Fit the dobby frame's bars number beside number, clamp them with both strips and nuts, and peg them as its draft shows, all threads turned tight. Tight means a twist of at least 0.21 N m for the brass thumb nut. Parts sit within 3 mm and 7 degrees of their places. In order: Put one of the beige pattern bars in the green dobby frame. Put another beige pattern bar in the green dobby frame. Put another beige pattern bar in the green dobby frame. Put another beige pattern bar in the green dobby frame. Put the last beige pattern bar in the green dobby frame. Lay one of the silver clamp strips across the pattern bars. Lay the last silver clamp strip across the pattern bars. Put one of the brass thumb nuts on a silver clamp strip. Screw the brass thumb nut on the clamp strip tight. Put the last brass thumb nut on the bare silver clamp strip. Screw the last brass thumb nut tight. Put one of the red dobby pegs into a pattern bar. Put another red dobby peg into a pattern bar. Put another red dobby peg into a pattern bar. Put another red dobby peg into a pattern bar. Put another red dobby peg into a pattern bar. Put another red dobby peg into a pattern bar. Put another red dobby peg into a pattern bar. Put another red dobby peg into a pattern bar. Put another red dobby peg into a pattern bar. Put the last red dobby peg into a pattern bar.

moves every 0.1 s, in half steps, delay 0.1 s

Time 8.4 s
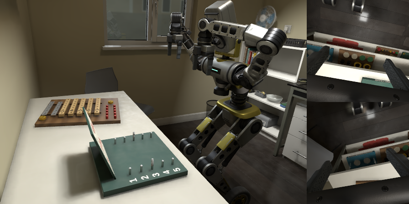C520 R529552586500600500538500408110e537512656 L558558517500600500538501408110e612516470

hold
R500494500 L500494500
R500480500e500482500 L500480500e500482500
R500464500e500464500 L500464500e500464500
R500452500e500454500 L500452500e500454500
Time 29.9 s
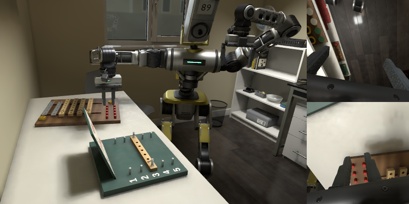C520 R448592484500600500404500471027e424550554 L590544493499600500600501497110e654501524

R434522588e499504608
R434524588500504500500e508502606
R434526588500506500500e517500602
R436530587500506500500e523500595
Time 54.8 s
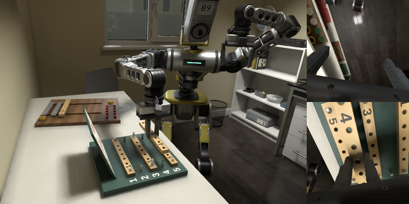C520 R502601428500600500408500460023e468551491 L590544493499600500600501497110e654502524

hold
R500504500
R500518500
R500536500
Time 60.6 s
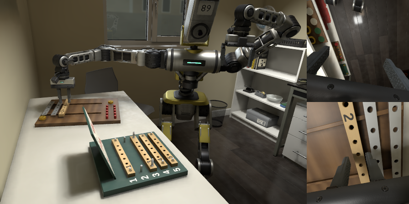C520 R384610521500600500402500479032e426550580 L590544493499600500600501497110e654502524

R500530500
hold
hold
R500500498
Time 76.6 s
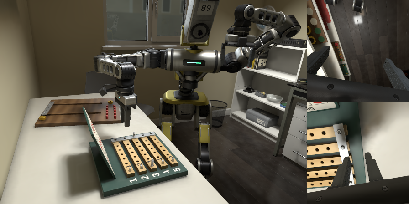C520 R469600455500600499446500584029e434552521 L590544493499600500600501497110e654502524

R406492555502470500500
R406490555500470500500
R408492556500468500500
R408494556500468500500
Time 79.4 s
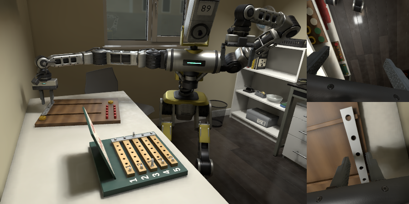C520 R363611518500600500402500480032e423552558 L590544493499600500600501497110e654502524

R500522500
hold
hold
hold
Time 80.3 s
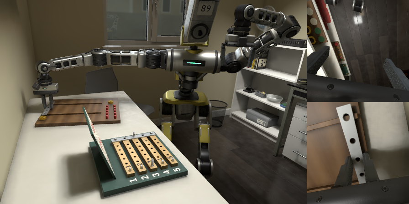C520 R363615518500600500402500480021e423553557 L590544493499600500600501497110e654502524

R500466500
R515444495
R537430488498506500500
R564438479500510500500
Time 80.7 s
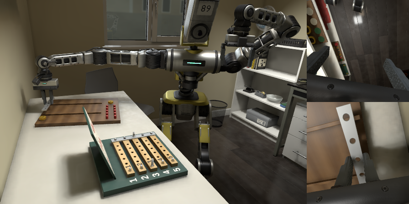C520 R367605517500600500402500481021e423551562 L590544493500600500600500497110e654502524

R586464471500514500500e503500552 Le500498500
R599484466500514500500
R604492465498516498500
R604494465500516498500
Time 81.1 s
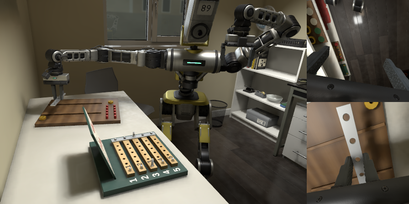C520 R386600510499600500400499492021e424551572 L590544493500600500600500497110e654502524

R604494463500516498500
R604494463500516498500
R604494465500516498500
R604494463500516498500
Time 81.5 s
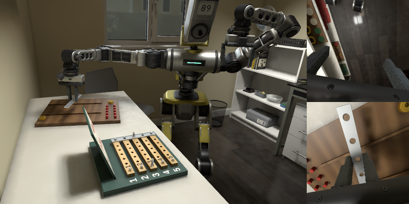C520 R408598503499600500400499504021e424550573 L590544493500600500600500497110e654502524

R604494463500516498500
R602494465500516498500
R602494465498516500500
R602492465498516500500
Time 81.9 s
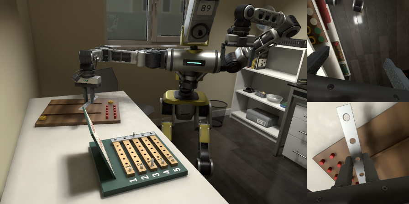C520 R427597496499600500401499514021e424550569 L590544493500600500600500497110e654502524

R602492465500516498500
R601492467500516498500
R601494467500516500500
R604492465500516500500e506498424 Le502500500
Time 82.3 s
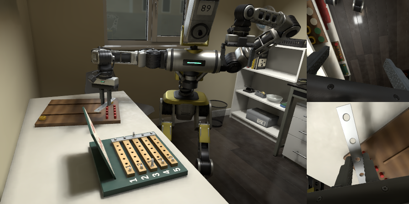C520 R449595489499600500403500525021e423551558 L590544493500600500600500497110e654502524

R602492465500516500500
R602490465500516500500
R602494465500516498500
R602494465500516498500
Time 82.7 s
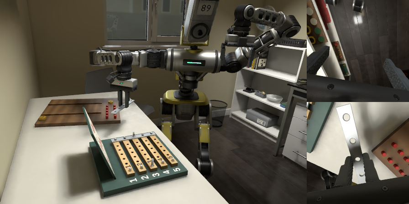C520 R470594482499600500407499536021e426550540 L590544493500600500600500497110e654502524

R599492466498516500500
R588492470498514500500e541490423
R566494477498510500500e532488446
R540496486500506498500
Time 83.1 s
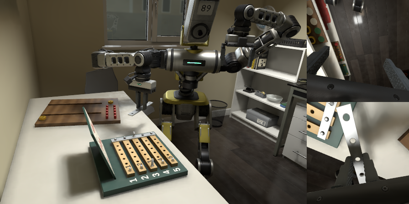C520 R491593475499600500411499546021e436549519 L590544493499600500600501497110e654502524

R518498494
hold
hold
hold
B500500504
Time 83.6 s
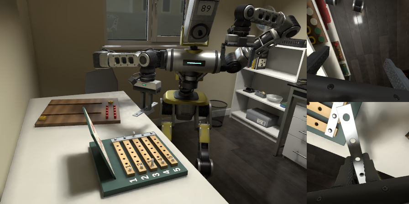C520 R494593474500600500412500547021e437548517 L590544493499600500600501497110e654502524

B500500514
B500500529
R502498500 L502500500 B500500545
B500500558
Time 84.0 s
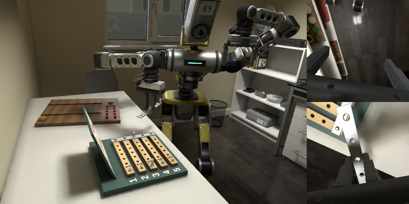C520 R499593471500600500409500542021e439548512 L594544495500600500600500503110e656502528

R502498498 B500500566
L502500500 B500500571
B500500573
B500500571
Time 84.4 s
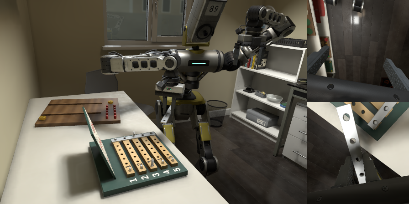C520 R524592461500600500402500521021e457548486 L610544506499600500597501526110e663502554

B500500565
B500500556
B500500543
L498500500 B500500528
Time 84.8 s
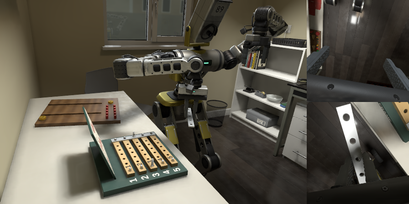C520 R543592457500600500400500504021e473548471 L620544517499600499591501541110e665502573

R498500502 B501500512
R496500501 B507500503
B518500499
B533500500
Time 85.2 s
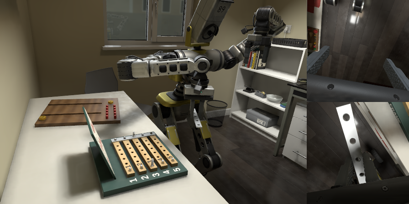C520 R546592455500600500400500502021e475548467 L622544516500600499590501543110e666502572

B546500501
B556500501
B561500501
B562500501
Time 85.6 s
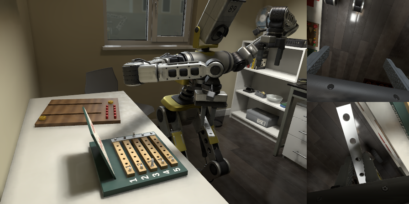C520 R556592434500600500400500501021e485548447 L632544496500600499590501544110e675502552

B560500501
B553500501
R500498500 B544500500
B531500500
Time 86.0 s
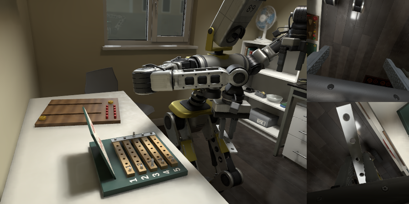C520 R566593413500600501400500501021e496548426 L643544475499600500590501544110e685502532

B517500500
B504500498
B499500491
B498500480
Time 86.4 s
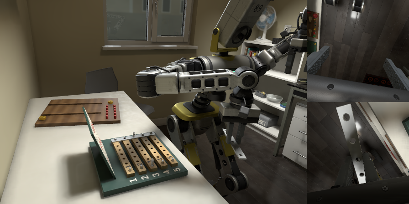C520 R567592410500600500400500502021e498548422 L644544471499600500590501543110e687502527

L498500498 B500500469
R498500500 L498500498 B501500459
B501500450
B500500441
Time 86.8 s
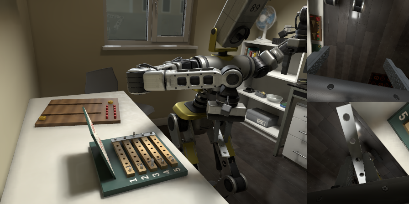C520 R554592412500600500401500514021e485548433 L637544463499600500595501532110e687502514

B500500434
L498500500 B500500429
B500500424
B500500420
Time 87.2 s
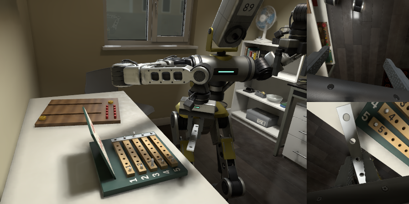C520 R531592419500600500406500534021e469548453 L623544452499600500599501512110e682502491

R498500502500502502500 B500500419
B500500419
R500498500500500500500 B500500420
B500500422
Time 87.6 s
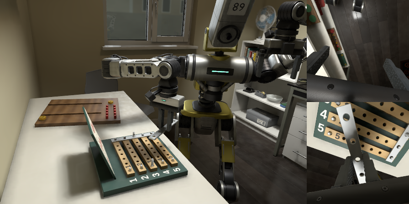C520 R510593431499600500416499554021e458548474 L607544444500600500600500491110e675502473

B500500426
B500500431
B500500438
B500500446
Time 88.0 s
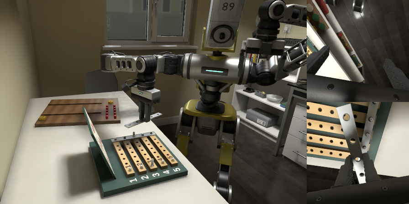C520 R490592449500600500430500572021e449548507 L587544439500600500595500468110e658502449

B500500455
L502500500 B500500465
R502500498 B500500475
B500500486
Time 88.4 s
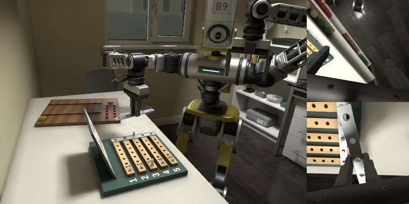C520 R482592459500600500439500579021e448548521 L578544438500600500591500458110e649502440

L502500498
hold
hold
hold
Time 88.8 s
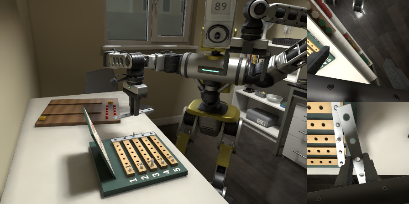C520 R482593460500600500439500579021e448548522 L578544438499600500590501457110e649502440

R506502481500502500500 L505500497
R515506460500504500500 L510500492
R524510436500508500500 L518500483
R530514418500510500500 L523500480
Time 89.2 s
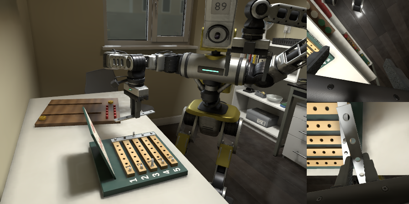C520 R485594452500600501442500581021e450549514 L580544436499600500590500457110e651504439

R532516409500512500500 L525500479
R532516407498512500500 L523500478
R532514407498510502500 L518500483
R532514407498510502500 L512500490
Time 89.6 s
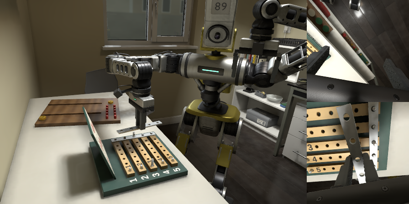C520 R492597433500600501448499586021e458550496 L584544432499600500590501457110e654507439

R534514407498512500500 L507500495
R532516407498512500500 L502500498
R532514409500510500500
R531514413500510500500
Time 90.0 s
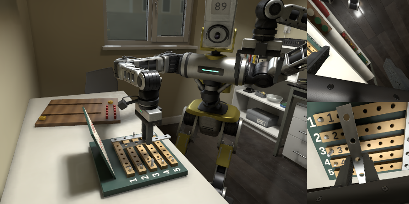C520 R499601413500600501456499590021e473551480 L585544431499600500590500457110e655507439

R525510430498508502500
R517508450498506502500 L500500500
R507502475
R502500492
